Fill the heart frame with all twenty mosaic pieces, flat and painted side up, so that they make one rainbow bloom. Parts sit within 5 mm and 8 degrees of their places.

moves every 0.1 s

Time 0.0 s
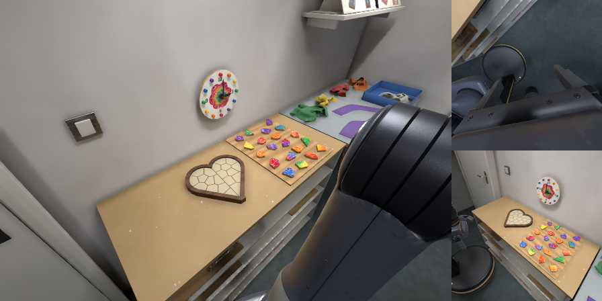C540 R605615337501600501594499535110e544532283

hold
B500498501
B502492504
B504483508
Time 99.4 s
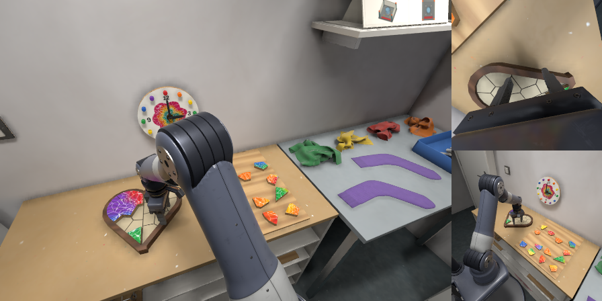C540 R446662358499600500504500400063e490549311

R560499484500494499500
R561499483500494499500
R560499483500494500500
R557499484500494500500
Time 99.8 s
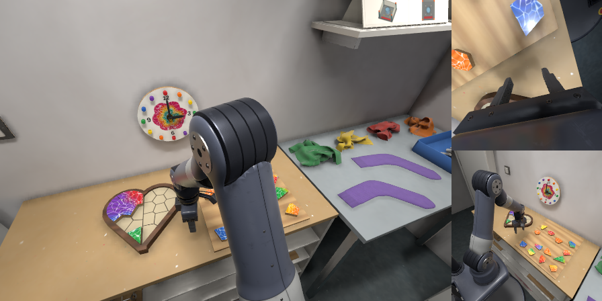C540 R475662350499600500515501401063e504541305

R552500486499495499500
R546502488499495499500
R537504490500496500500
R527505492500497500500
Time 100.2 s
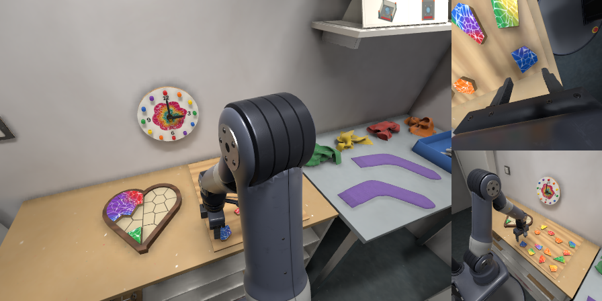C540 R494664346499600500521500402063e514537301

R519505495500498499500
R511503498
R505501499
R502500500
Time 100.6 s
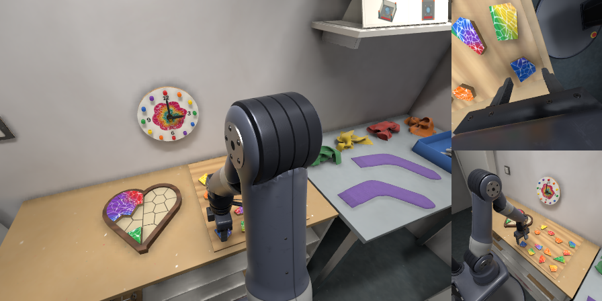C540 R498665345500600500523500403063e516537301

hold
hold
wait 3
R500501500
hold
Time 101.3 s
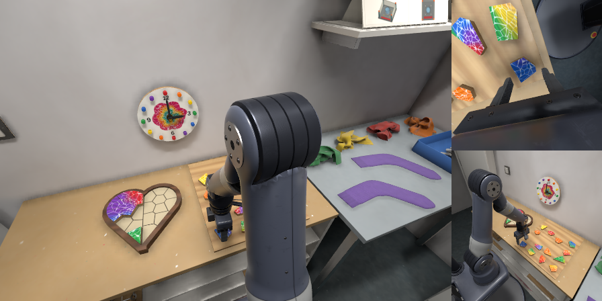C540 R498666345500600500523500403063e516537301

R500500500
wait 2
R500500500
R499502500
R499505501
R499507501
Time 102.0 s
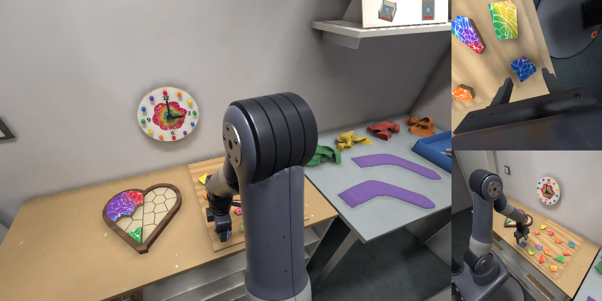C540 R498666345500600500523500403063e515537302

R500509500
R500510500
R500510500
R501509500
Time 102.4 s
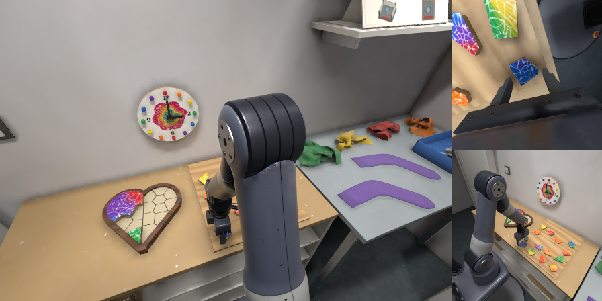C540 R497670345500600500523500403063e513539306

R501505499
R501503499
hold
R500500500
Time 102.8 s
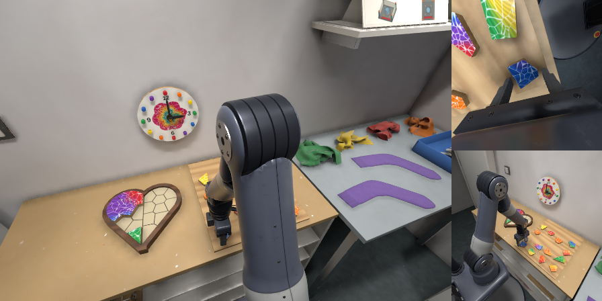C540 R497673345500600500523500403063e513540308

R500499500500500500460
R500499500500500500460
R501499500500500500460
R501500500500500500460
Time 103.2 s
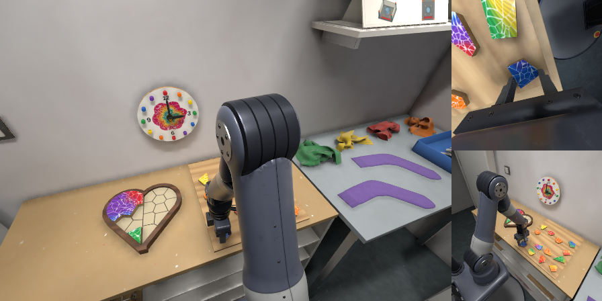C540 R497673345500600500523500403048e512540308

R501500500500500500490
R500500500500500500490
R500499499500500500490
R500498499
R501496500
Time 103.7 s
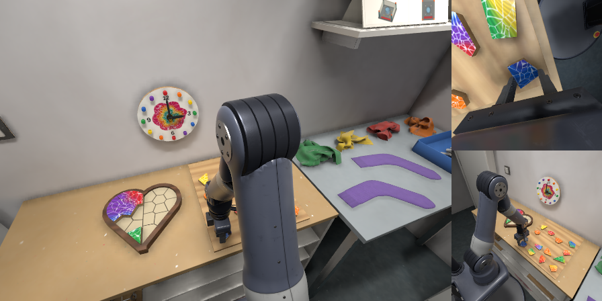C540 R497672345500600500523500403047e513540308

R501491500
R501487500
R500486500
R500487500
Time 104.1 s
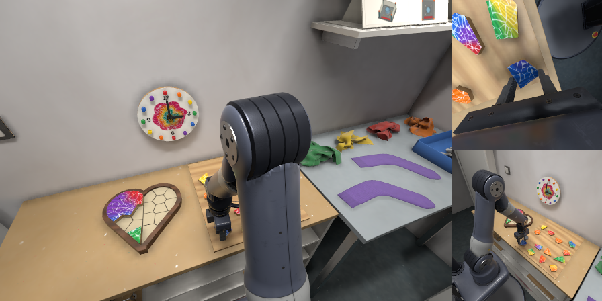C540 R497668345500600500523500403047e514538304

R500490499
R501494500
hold
R501499500
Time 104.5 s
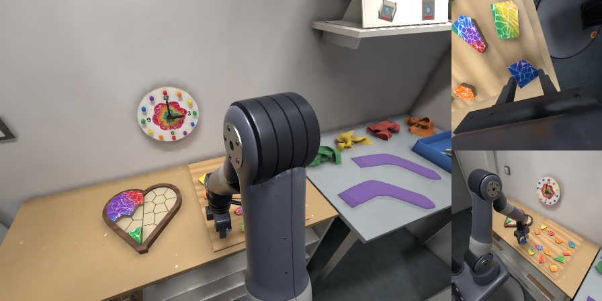C540 R497665345500600500523500403047e515537301

hold
hold
R496498500500497500500
R490495501500493501500
R479492502500484501500
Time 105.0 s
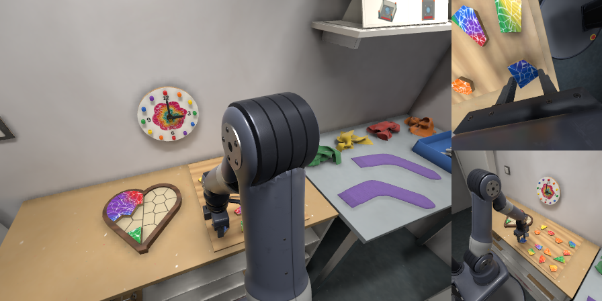C540 R494663346500600500531500405047e515537301

R467491503500476500500
R455493505500468500500
R448495506500463501500
R444498506500460501500
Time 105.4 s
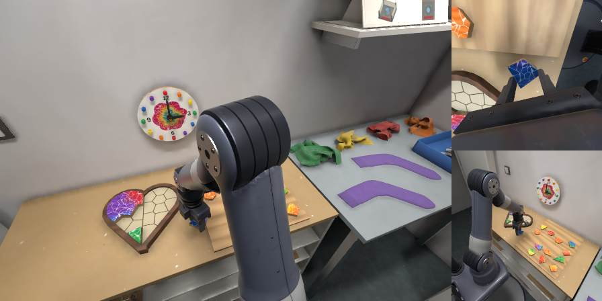C540 R477661347500600500567500426047e507538301

R442499506500458501500
R443500506500459501500
R443500506500459501500
R443500506499459500500
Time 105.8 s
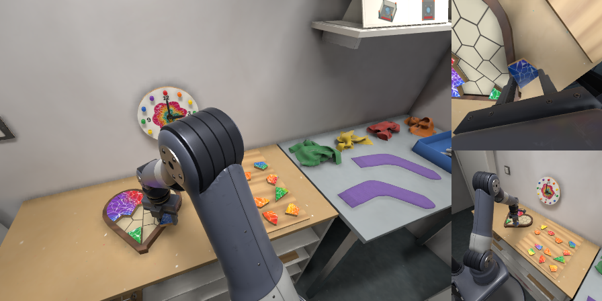C540 R451661350500600500598500481047e494545305

R444500506499460500500
R447500506500461501500
R449500505500462501500
R454501504500465501500
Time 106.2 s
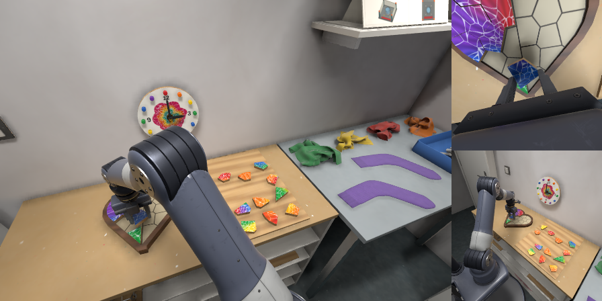C540 R424661352501600500589499546047e480555308

R462504504500470501500
R470506503500476501500
R479506502500483501500
R488504501500489501500
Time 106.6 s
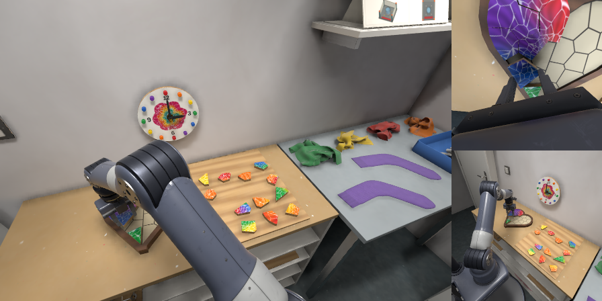C540 R411663353500600500569500573047e472563310

R494503501500494500500
hold
hold
hold
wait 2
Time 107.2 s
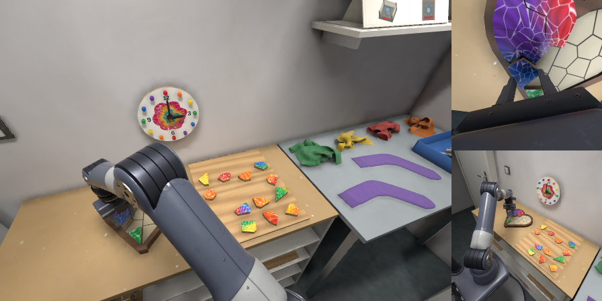C540 R410664354500600500566500575047e470565311

R502499499
hold
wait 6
R501500500
R501503500
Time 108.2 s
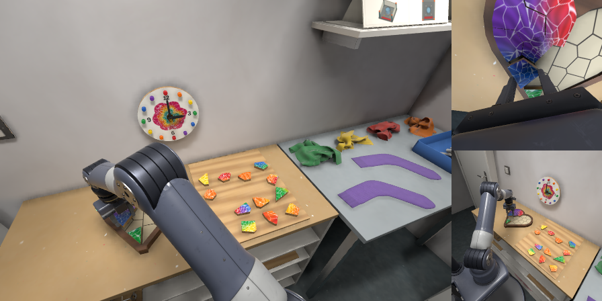C540 R410664354500600500566500575047e470565311

R501505500
R501507499
R501507499
R501506500
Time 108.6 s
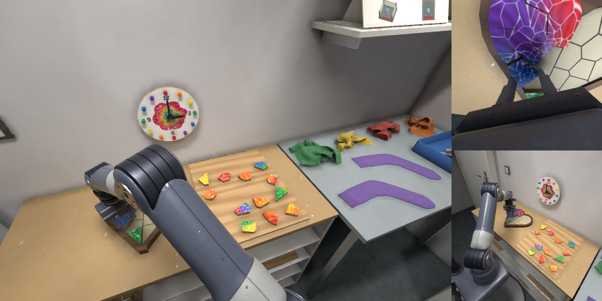C540 R410668354500600500566500575047e470566311

R501505500
R500503500500500501500
R498501500
R498500500
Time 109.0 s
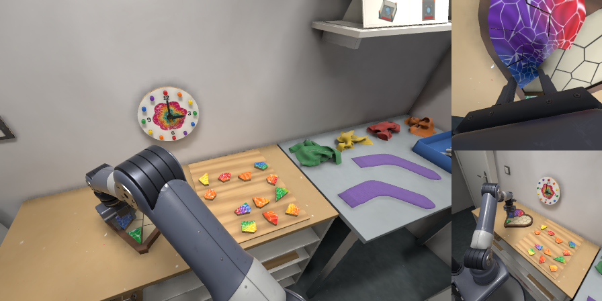C540 R410669354500600500566500575047e469567312

R499500500
hold
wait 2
R500500499500500500510
R500500499500500500507
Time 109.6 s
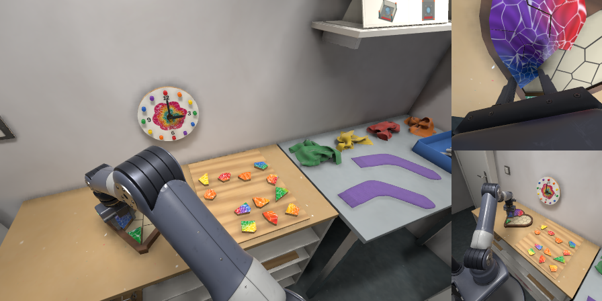C540 R409669354500600500566500575050e468568312

hold
hold
R502497500
R502495500
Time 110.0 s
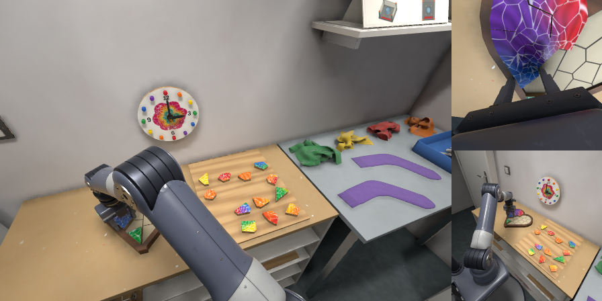C540 R409670354500600500566500575054e469568312

R502491501
R504487502
R512485506500502500528
R522487511500505500500
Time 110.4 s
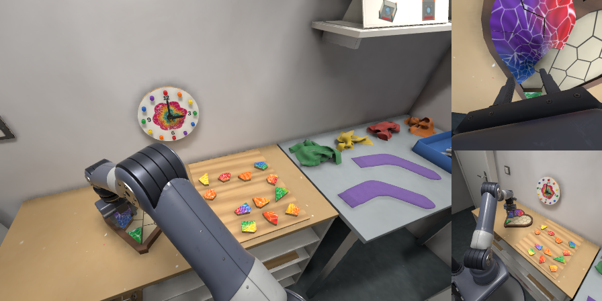C540 R411665355500600500567500575055e471565312

R534491518500507500500
R543495525500508500500
R550498529500509500500
R552499530500510500500
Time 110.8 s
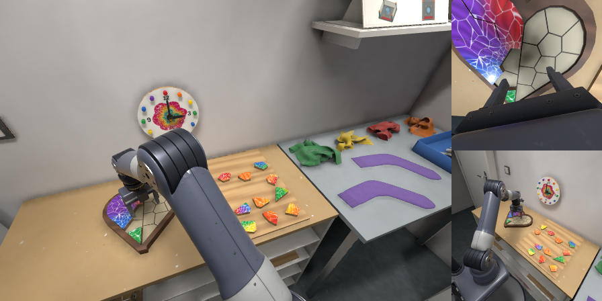C540 R429663366500600500576500565082e481559316

R553499530500511500500
R553499530500511500500
R553499531501510500500
R553499531501510499500
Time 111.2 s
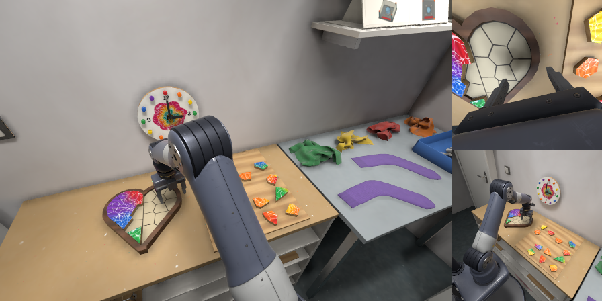C540 R452662380499600500585501552082e492557322

R553499530500510499500
R554500531500511500500
R553500530500510500500
R553499531500510500500
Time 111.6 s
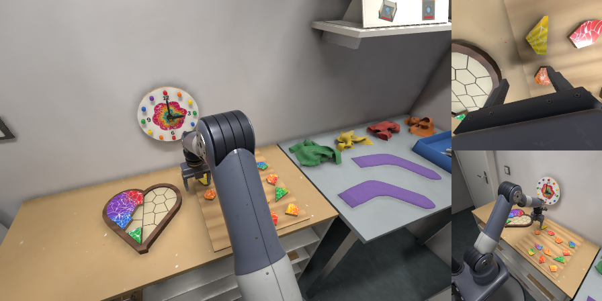C540 R475663394499600500593501538082e503558329

R553499531500510500500
R552499530501510499500
R552500530501511499500
R553500531500511500500
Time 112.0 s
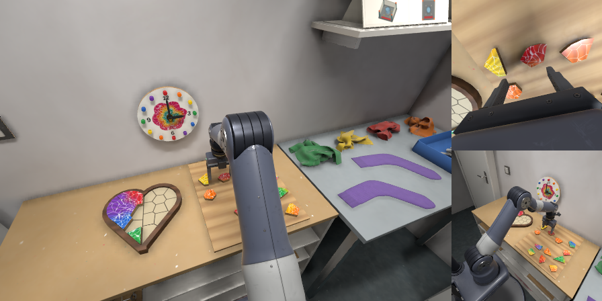C540 R498662408500600500597500523082e514562336

R553500531500511500500
R552499530501510500500
R551499529501510499500
R549500529500510499500
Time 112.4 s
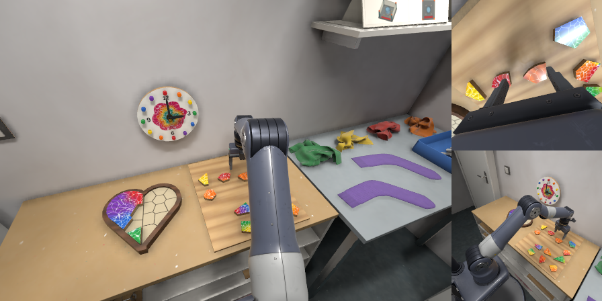C540 R521662422500600500600500507082e525570344

R545501527500509500500
R539502522500508500500
R533504518501507500500
R524506514501505500500
